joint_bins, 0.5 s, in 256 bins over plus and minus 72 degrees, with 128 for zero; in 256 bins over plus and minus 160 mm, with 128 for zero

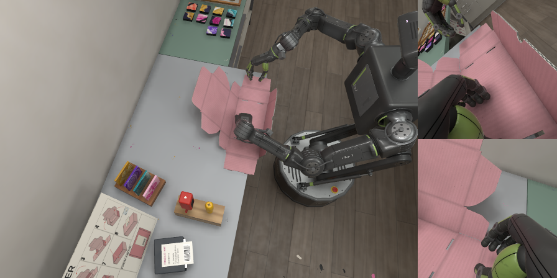R joints 56 57 -52 121 50 -75 80, 497 -189 932, 10 39 -91, 97 -26 0, 28, tips 15 26 124, 21 68 125, 4 69 125, -13 68 121, -27 70 109. L joints 63 12 -40 57 78 -94 -68, 557 56 867, 0 0 -100, 17 99 0, 67, tips 16 -5 124, 21 -86 125, 4 -87 125, -12 -89 121, -28 -91 109. Torso joints 361. Base. Camera 717 649 2025, 1 -43 -90, -100 1 -1

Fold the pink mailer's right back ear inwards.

116 137 133 111 139 160 115 45 128 133 128 128 121 128 128 121 128 128 122 128 128 122 128 128 128 128 128 128 128 128 175 128 129 128 128 127 128 129 127 128 128 128 128 128 128 128 128 128 128 128
